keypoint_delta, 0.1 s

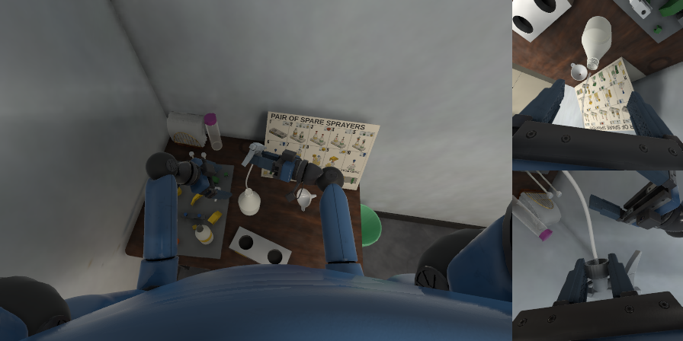R 2 639 389, -91 11 40, -40 -54 -74, 32. L -111 715 342, 55 81 21, -36 0 93, 93. Base. Camera 990, 0 88 47, 100 0 0

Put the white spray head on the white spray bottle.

R500512500487481477513516524 L500500500 B500500500
